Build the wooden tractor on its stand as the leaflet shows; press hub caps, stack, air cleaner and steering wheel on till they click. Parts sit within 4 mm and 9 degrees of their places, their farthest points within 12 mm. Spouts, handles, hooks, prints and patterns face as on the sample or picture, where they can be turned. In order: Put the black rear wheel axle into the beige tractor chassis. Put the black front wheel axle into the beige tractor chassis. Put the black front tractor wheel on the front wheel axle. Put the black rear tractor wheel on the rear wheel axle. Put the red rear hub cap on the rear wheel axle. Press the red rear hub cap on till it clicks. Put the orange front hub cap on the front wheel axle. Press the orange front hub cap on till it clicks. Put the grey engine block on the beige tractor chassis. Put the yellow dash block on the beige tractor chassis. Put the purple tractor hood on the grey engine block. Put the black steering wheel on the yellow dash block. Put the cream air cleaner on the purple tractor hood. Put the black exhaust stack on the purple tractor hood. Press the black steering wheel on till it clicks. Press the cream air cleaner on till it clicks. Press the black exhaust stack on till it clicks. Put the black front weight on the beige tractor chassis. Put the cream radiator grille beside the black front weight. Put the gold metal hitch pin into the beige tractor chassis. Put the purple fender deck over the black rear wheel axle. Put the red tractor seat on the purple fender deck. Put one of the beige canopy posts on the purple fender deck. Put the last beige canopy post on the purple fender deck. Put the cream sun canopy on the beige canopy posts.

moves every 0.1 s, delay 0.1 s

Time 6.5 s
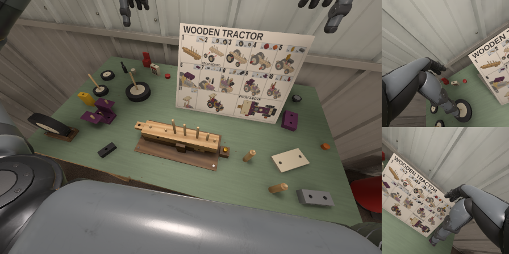C557 R560523331500600500514500599096t517487622i529606624m506607625r482607621e619516259 L460534367500600500487500401096t517513622i529394623m506393625r482393621e394535298 E509558

hold
R500499500 L500499500
R500495500e500495500 L500495500e500495500
R500490500e500490500 L500490500e500489500
R500485500e500484500 L500485499e499484499
R500481499e500481500 L500481499e500481500
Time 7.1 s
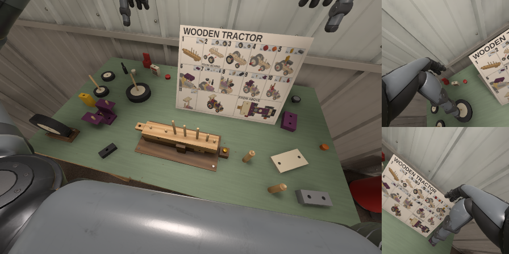C557 R560522331500600499514500599096t517487622i529606624m506607625r482607621e619516259 L460534367500600500487500401096t517513622i529394623m506393625r482393621e394535298 E509558

R500477499e500478501 L500476500e501479501
R500473500e499477502 L500473500e502477502
R500474500e499477501 L500474500e501477501
R500478500e500478500 L500478500e500478500
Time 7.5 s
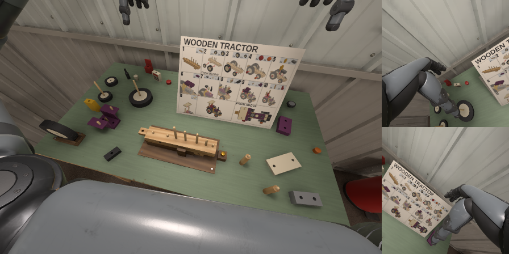C557 R560521331500600500514500599096t517487622i529606624m506607625r482607621e619516259 L460533367500600500487500401096t517513622i529394623m506393625r482393621e394535298 E509558

R500478500e500478500 L500478500e500478500
R500477500e500478500 L500477500e500478500
R500479499e500479500 L500479500e500479500
R500480499e500479500 L500480500e499479499
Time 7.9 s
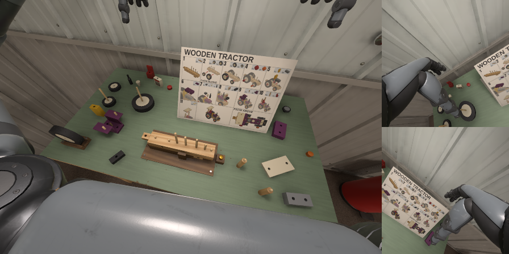C557 R560521331500600500514500599096t517487622i529606624m506607625r482607621e619516259 L460532367500600500487500401096t517513622i529394623m506393625r482393621e394534298 E509558

R500478500e500478500 L500479500e500478500
R500477500e500478500 L500478499e500478500
R500479500e500479499 L500479499e500479500
R500481500e500480499 L500480500e500480500
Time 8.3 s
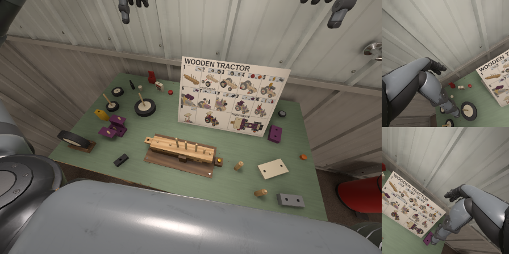C557 R560521331500600500514500599096t517487622i529606623m506607625r482607621e619515259 L460532367500600500487500401096t517513622i529394623m506393625r482393621e394533298 E509558

R500480500e500481500 L500480500e500480500
R500481500e500481500 L500480500e500481500
R500482500e500481500 L500482500e500481500
R500481500e500481500 L500481500e500481500
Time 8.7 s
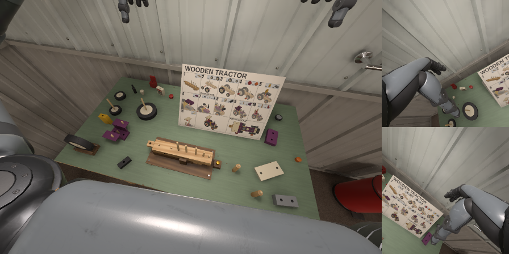C557 R560521331500600500514500599096t517487622i529606624m506607625r482607621e619515259 L460532367500600500487500401096t517513622i529394623m506393625r482393621e394534298 E509558

R500481500e500481500 L500481500e500481500
R500481499e500481500 L500481500e500481500
R500481499e500481500 L500481499e500481500
R500480500e500480500 L500480499e500481500
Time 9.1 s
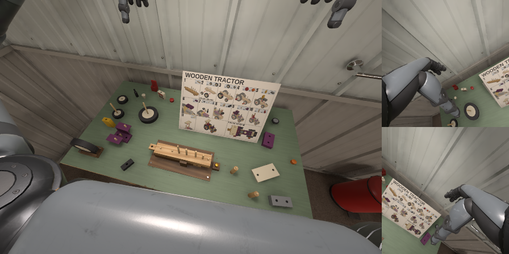C557 R560521331500600500514500599096t517487622i529606624m506607625r482607621e619515259 L460532367500600500487500401096t517513622i529394623m506393625r482393621e394533298 E509558

R500480500e500480500 L500480500e500480500
R500481500e500480500 L500482500e499480500
R500485500e501481498 L500484500e498481498
R500489500e502485497 L500489500e498485498
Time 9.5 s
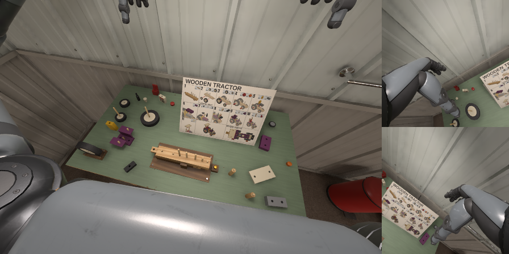C557 R560521331500600499514500599096t517487622i529606624m506607625r482607621e619516259 L460533367500600500487500401096t517513622i529394623m506393625r482393621e394534298 E509558

R500494500e501492499 L500494500e499492499
hold
hold
hold
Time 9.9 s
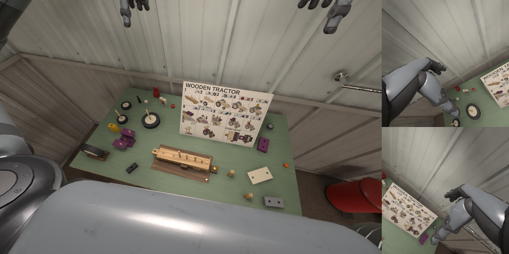C557 R560523331500600500514500599096t517487622i529606623m506607625r482607621e619516259 L460534367500600500487500401096t517513622i529394623m506393625r482393621e394535298 E509558

hold
hold
B499500497
B497500488
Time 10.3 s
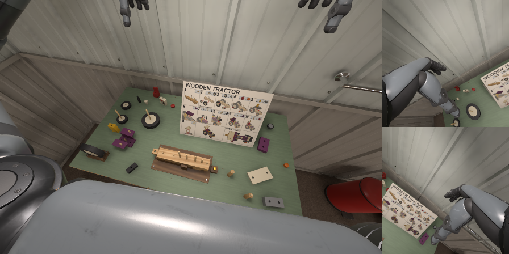C557 R560523331500600500514500599096t517487622i529606624m506607625r482607621e619516259 L460534367500600500487500401096t517513622i529394623m506393625r482393621e394535298 E509558

L500500499 B493500475
R502499498 B490500460
R503499496 L503498497 B487501448
B484501438
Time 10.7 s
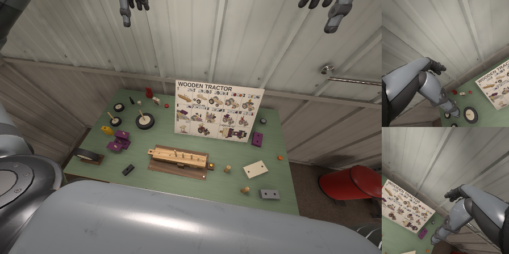C558 R560523331500600499514501599096t517487622i529606623m506607625r482607621e619516261 L460535367500600500487500401096t517513622i529394623m506393625r482393621e393535296 E509558

L503499499 B481501432
B480501427
R499499499 B480502424
R499499499 L499499499 B480502422
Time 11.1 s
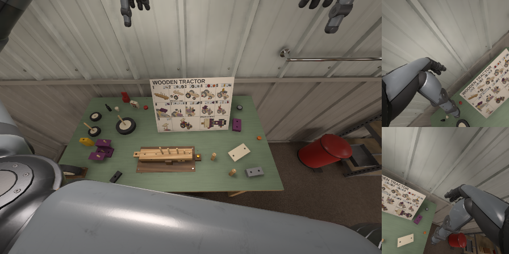C557 R560523331500600499514501599096t517487622i529606623m506607625r482607621e619516258 L460534368500600500487500401096t517513622i529394623m506393625r482393621e394535298 E509558

B480502425
B480501430
B482501436
L498500499 B485501444
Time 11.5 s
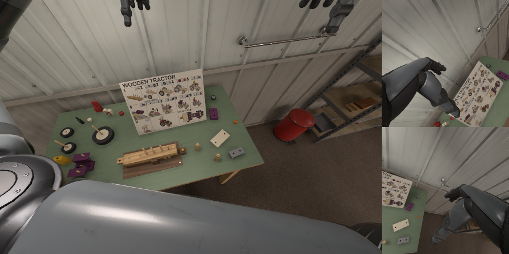C557 R560523330500600499514501599096t517487622i529606623m506607625r482607621e618516262 L460534367500600500487500401096t517513622i529394623m506393625r482393621e392535297 E509558

L497500500 B488501453
R498500502 B491501466
L498501502 B494500479
R498500502 L498501502 B496500492
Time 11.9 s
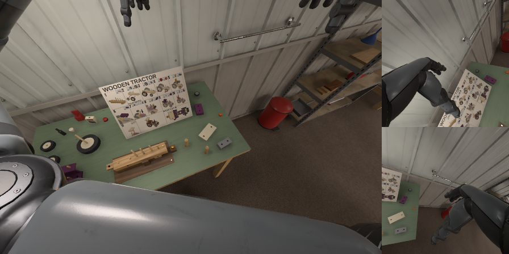C557 R560523331500600500514500599096t517487622i529606623m506607625r482607621e619516259 L460534367500600500487500401096t517513622i529394623m506393625r482393621e393535298 E509558

R497500502 L497501501 B491500499
B477500501
B461500501
B450500501
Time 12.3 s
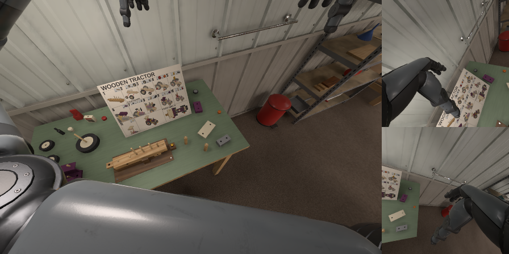C558 R560523331500600498514502599096t517487622i529606623m506607625r482607621e619516258 L459535367500600499487499401096t517513622i529394623m506393625r482393621e394535297 E509558

B446500501
B448500501
B457500500
B471500500
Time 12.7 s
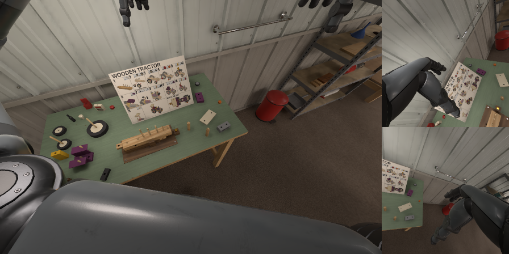C557 R560522331500600501514499599096t517487622i529606623m506607625r482607621e620516262 L460533368500600501487501401096t517513622i529394623m506393625r482393621e394535301 E509558

B488500501
B499500507
B504500519
B505500535
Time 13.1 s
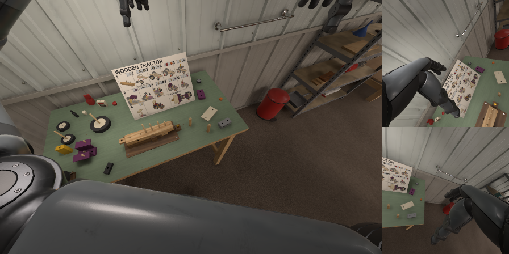C558 R560523331500600499514501599096t517487622i529606623m506607625r482607621e619516258 L459535367500600500487500401096t517513622i529394623m506393625r482393621e393535297 E509558

R497498496 L496497496 B505501549
R495498497 B505501560
L496500499 B506501567
B508501572
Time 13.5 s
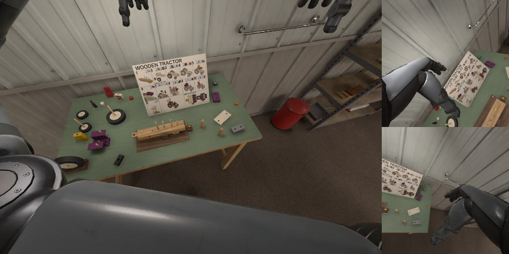C557 R560522331500600500514500599096t517487622i529606623m506607625r482607621e619516260 L459534367500600500487500401096t517513622i529394623m506393625r482393621e394535298 E509558

B508501575
L501500500 B508501574
R499499499 B507501570
B507501564
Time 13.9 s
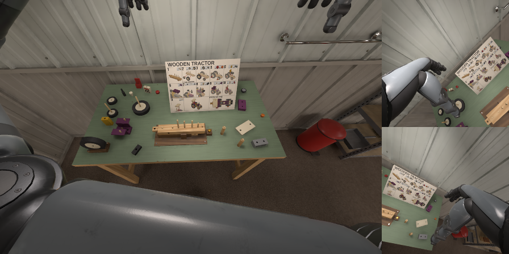C558 R560523331500600499514501599096t517487622i529606623m506607625r482607621e620516255 L459534367500600500487500401096t517513622i529394623m506393625r482393621e395535299 E509558

B505501555
R501500499 L501500500 B504501544
B503501530
R504500499 B502501516
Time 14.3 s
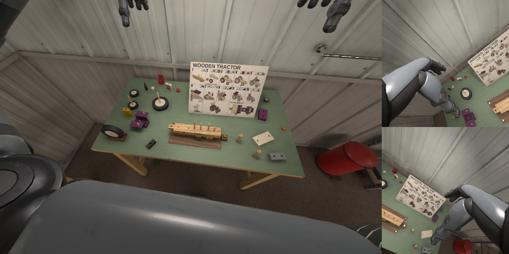C557 R560522331500600499514501599096t517487622i529606623m506607625r482607621e620516257 L459534367500600500487500401096t517513622i529394623m506393625r482393621e395535298 E509558

R504500498 L504499499
L503499499
hold
hold
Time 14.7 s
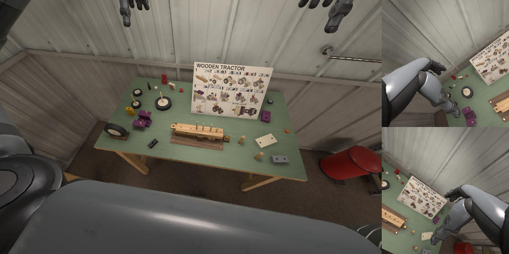C557 R560523331500600500514500599096t517487622i529606623m506607625r482607621e619516259 L460534367500600500487500401096t517513622i529394623m506393625r482393621e393535298 E509558

hold
hold
hold
hold
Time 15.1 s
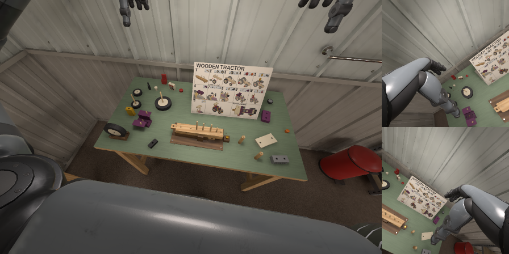C557 R560523331500600499514500599096t517487622i529606623m506607625r482607621e619516258 L460534367500600500487500401096t517513622i529394623m506393625r482393621e394535298 E509558

hold
B500500500 E493494
E478480
E463468
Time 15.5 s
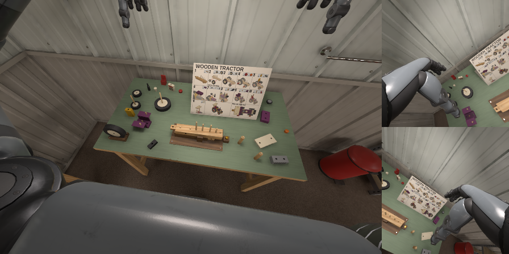C556 R557523332500600500512500599096t517487622i529606623m506607625r482607621e619517262 L456535366500600500489500401096t517513622i529394623m506393625r482393621e392535294 E507556

E464468
hold
hold
hold
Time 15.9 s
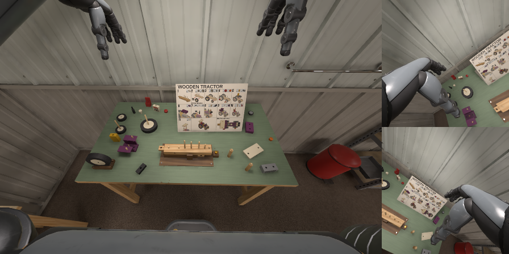C550 R545525336500600500500500600096t517487622i529606623m506607625r482607621e614519273 L440537358500600500501500400096t517513622i529394623m506393625r482393621e385537279 E500550

hold
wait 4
R498501500500500501500
R495503501499501503500
R492505501498502506500
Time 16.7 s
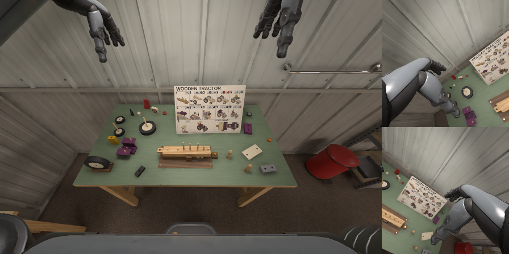C550 R544525336500600500499500600096t517487622i529606623m506607625r482607621e614519274 L439537357500600500502500400096t517513622i529394623m506393625r482393621e385537278 E500550

R489506502497503508500
R485508503496504510500
R482510503495505513500
R479511503493506515500e499504505
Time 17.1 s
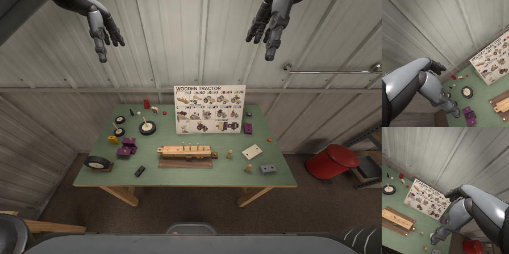C550 R539528337488599495503505600096t517487622i529606623m506607625r482607621e613520276 L440537357500600500502500400096t517513622i529394623m506393625r482393621e385537278 E500550

R476511503491507517500e498504506
R474512503490508519500e498507507
R471512503488510521500e498508508
R469512503485512523500
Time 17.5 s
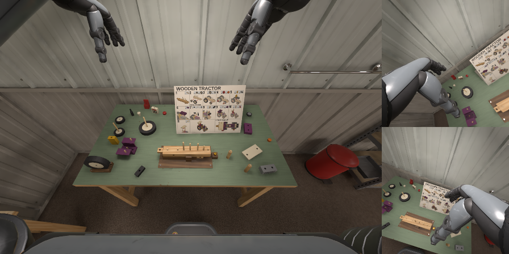C550 R526533338460590484511522597096t517487622i529606623m506607625r482607621e612523280 L439536357500600500502500400096t517513622i529394623m506393625r482393621e385537278 E500550

R469511503482515524500
R468511503479517525500
R468510504477518526500e497513509
R469510506474520527500e498514508
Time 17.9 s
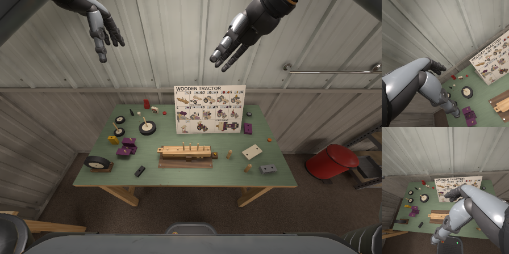C550 R511537339427564475519554582096t517487622i529606623m506607625r482607621e610529285 L440537357500600500502500400096t517513622i529394623m506393625r482393621e385537278 E500550

R470509508470522527500e497515509
R472509510465523526500
R475510513462524526500
R477512516458526525500
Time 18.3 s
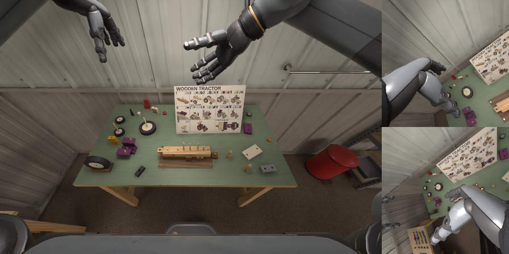C550 R498539343403520484512591541096t517487622i529606623m506607625r482607621e608536290 L440537357500600500502500400096t517513622i529394623m506393625r482393621e385537278 E500550

R480515518454527524500
R483518520451527524500
R486523523448528523500e495523507
R488527524444527522500e494521506
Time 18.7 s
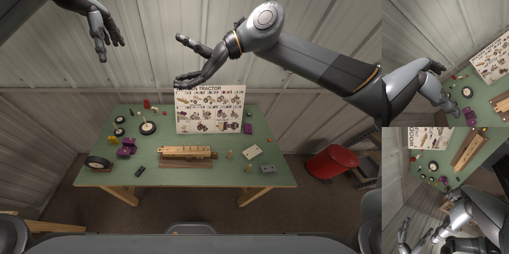C550 R489545352404487523481594473096t517487622i529606623m506607625r482607621e606547293 L440537357500600500502500400096t517513622i529394623m506393625r482393621e385537278 E500550

R490531525441527523500e493523506
R492534527438528524500e493527504
R495535529435529526500e492529503
R499537533431531529500
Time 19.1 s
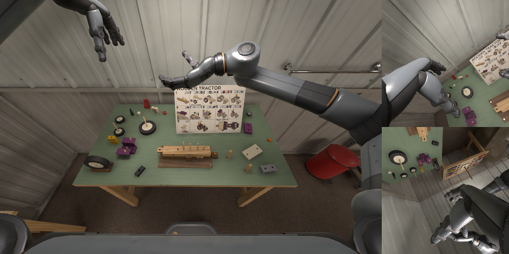C550 R485559365426501568436531430096t517487622i529606623m506607625r482607621e603557295 L440536357500600500502500400096t517513622i529394623m506393625r482393621e385537278 E500550

R504536538432533532500
R510530541439534530500
R515526539448533525500
R519524534455531520500e493511501
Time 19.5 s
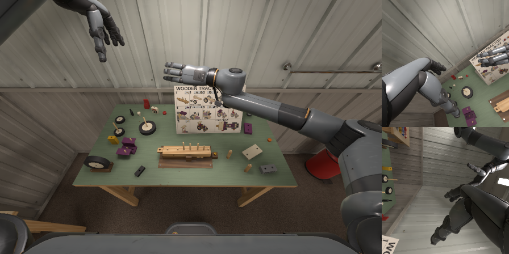C550 R489575382453549573417447482096t517487622i529606623m506607625r482607621e598567296 L440536357500600500502500400096t517513622i529394623m506393625r482393621e385537278 E500550

R520526526459528516500e494511500
R519529515460524512500e494509501
R518531507459522510500e495507501
R516533498458520510500e495505502
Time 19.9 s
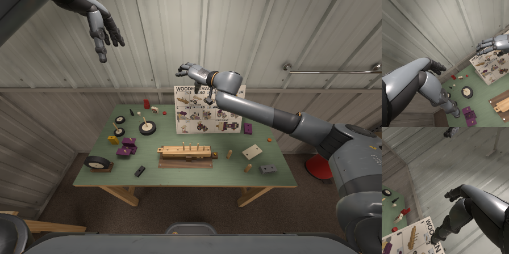C550 R497589391464580547436441550096t517487622i529606623m506607625r482607621e596571296 L440537357500600500502500400096t517513622i529394623m506393625r482393621e385537278 E500550

R512534489456518511500e496504501
R509532482455518512500e496504501
R508528477453518512500
R506524474453519513500
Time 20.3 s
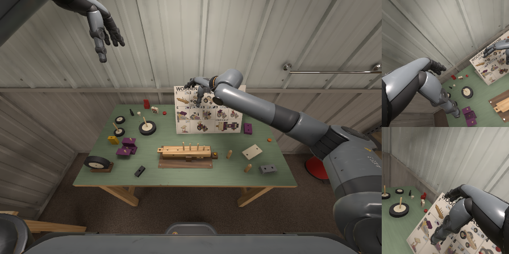C550 R501602385458591505460476588096t517487622i529606623m506607625r482607621e595572296 L440537357500600500502500400096t517513622i529394623m506393625r482393621e385537278 E500550

R503518472454519513500
R502513472455519511500
R502507473456518510500
R501503474458517509500
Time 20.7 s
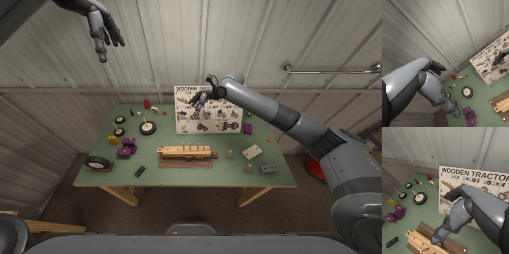C550 R502610370436565459488544589096t517487622i529606623m506607625r482607621e594575296 L440537357500600500502500400096t517513622i529394623m506393625r482393621e385537278 E500550

R500500476461515507500
R500496477464513505500
R500494479467511504500
R500493481470508503500
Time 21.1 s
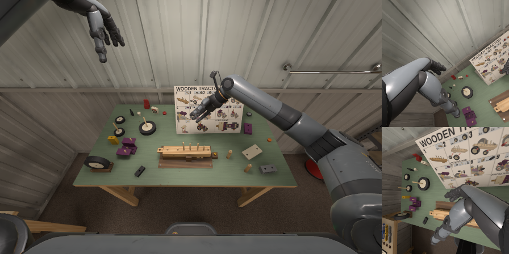C550 R502609359420530448499585552096t517487622i529606623m506607625r482607621e594576296 L439537357500600500502500400096t517513622i529394623m506393625r482393621e385537278 E500550

R500492484474506502500
R501492486477505502500
R501493488481504501500
R501493490485503501500
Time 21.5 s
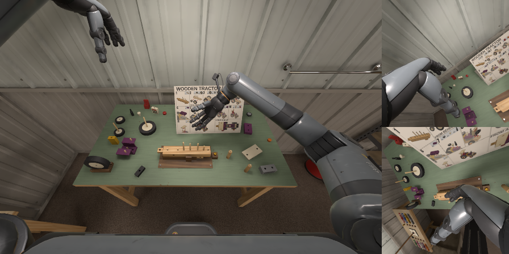C550 R502605352415508448499599516096t517487622i529606623m506607625r482607621e594576295 L440537357500600500502500400096t517513622i529394623m506393625r482393621e385537278 E500550

R501494493488501501500
R501496495491500500500
R500497497495500500500
hold
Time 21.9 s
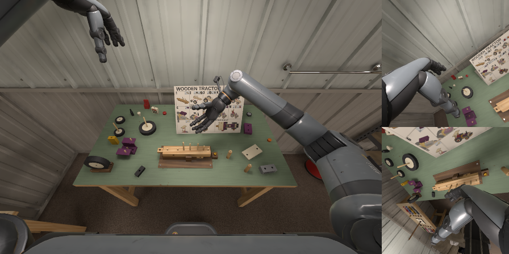C550 R502602350414500450499600500096t517487622i529606623m506607625r482607621e593576296 L439537357500600500502500400096t517513622i529394623m506393625r482393621e385537278 E500550

hold
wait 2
Lr501516502
Lr504543493
Lr505561466
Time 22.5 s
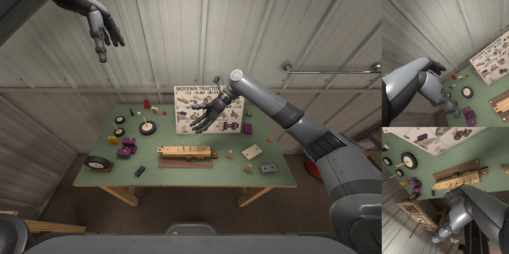C550 R502602349414499450499600500096t517487622i529606623m506607625r482607621e593576296 L440537357500600500502500400096t517513622i529394623m506393625r483404623e385537278 E500550

Lr503546449
hold
hold
Lr500501493
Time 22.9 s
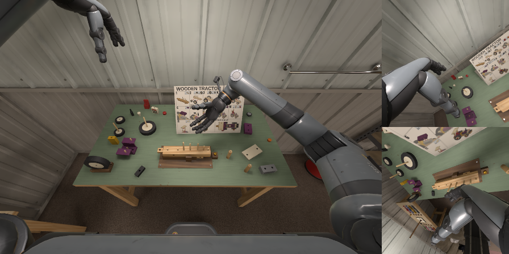C550 R502602349414499450499600500096t517487622i529606623m506607625r482607621e593576296 L440537357500600500502500400096t517513622i529394623m506393625r487460573e385537278 E500550

Lt500499501i500501501m500502500r500500495
R503501500501499499500 L499506502500501500500t500493502i499507501m500507500
R506501500502497497500 L498513504500503500500t500489502i499512501m500512500
R512503500504494493500 L496526509500506500500t500490501i499514500m500512500
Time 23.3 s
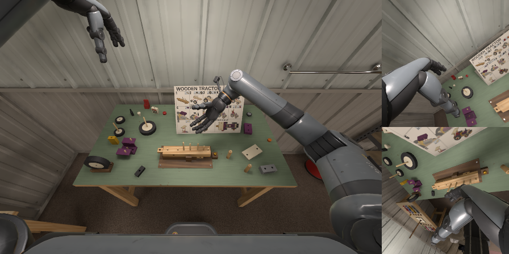C550 R503602349414500449500600500096t517487622i529606623m506607625r482607621e593576296 L439538358500600500501500400096t517511623i529397624m506396625r487460567e385538278 E500550

R518504501506492490500 L494539514500509500500t500489500i499512500m500512500
R522505501508490489500 L493548517500510499500t500490500i499512500m500512500
R523506501509488488500 L493551518500511499500t500489500i499513500m500512500
R523506500509488488500 L493551517500511500500t500488500i499512500m500512500
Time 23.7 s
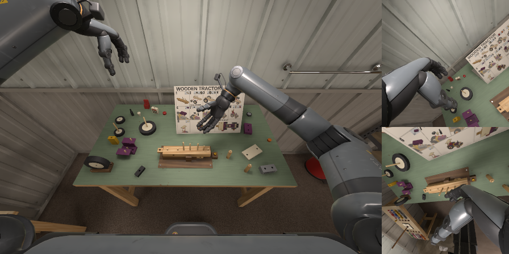C550 R510605350421515440512599509096t517487622i529606623m506607625r482607621e594572297 L437553363500600500490500401066t517496624i527414625m506412625r487460567e382544275 E500550

R524506500510488489500 L494551517500512500500t500490500i499512500m500512500
R524506500511488490500 L494551518501512499500t500490500i499512500m500512500
R524506500511489490500 L493551518501511499500t500491500i500505500m500511500
R523506500511489490500e509489497 L493552517500511500500t500490500i500504500m500505500e503518502
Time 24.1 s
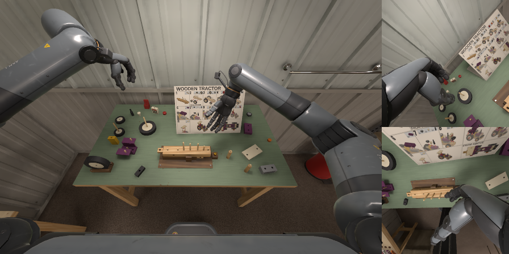C550 R521608350437536432524593527096t517487622i529606623m506607625r482607621e595568298 L434575370501600499472500404038t517483624i526431625m506428625r487460567e382553274 E500550

R523506500511488490500 L493550517500511500500t500499499i500503499e505518504
R523506499512488491500 L493551518500511500500t501487497i499509498m500507498r500499498e507518506
R523506499513488492500 L493551518500511499500t500496500i500501500m500502500r500499500e510521509
R524507499513489492500 L493550518501511500500e512520511
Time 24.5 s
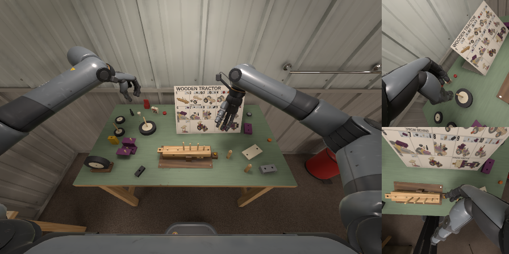C550 R532611350455556430530583547096t517487622i529606623m506607625r482607621e600564296 L431597378501600499457499410022t517474623i525437624m506435624r487460566e384561276 E500550

R524507498513489493500 L494551517501512500500t500495499i500501500m500502499r500501500
R524506498513489494500 L493551518500512500500t499500500i500499500m500499500r500501500
R523506498513488494500 L493551518500511500500
R523507499514488494500 L494546517501510500500
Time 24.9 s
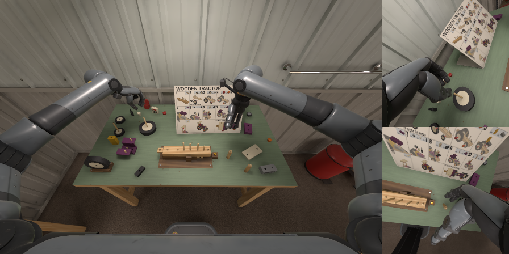C550 R543615350473573437528568567096t517487622i529606623m506607625r482607621e606562291 L428619386501600498442499419015t517468623i525437624m506437624r487460566e391570282 E500550

R524508498514489495500 L495540514501509500500
R524507497514489496500 L496528510501507501500
R524507497514488497500 L497517506501504501500
R525507497514489497500 L498508503
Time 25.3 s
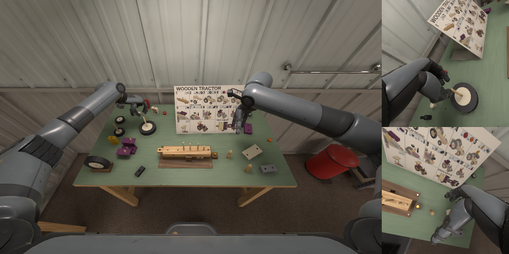C550 R555619349490588453518548586096t517487622i529606623m506607625r482607621e616559279 L425637392501600498431499428019t517471623i525435624m506435624r487460566e402576290 E500550

R525507497515489498500
R525507497515489499500 L499500500500500500500
R525508497515489499500
R525508498515489499500
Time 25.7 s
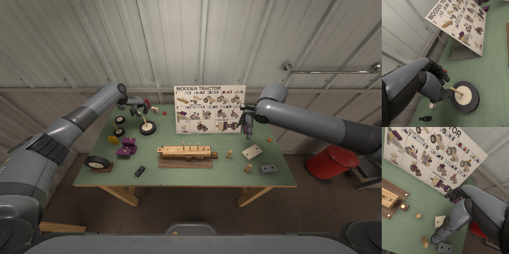C550 R566622349499596472503528596096t517487622i529606623m506607625r482607621e623555266 L425639392501600498430499428019t517471623i525435624m506435624r487460566e403576291 E500550

R525508498514488500500 L501499500
R523507498513489501500
R520506498512491501500
R515505498509494501500
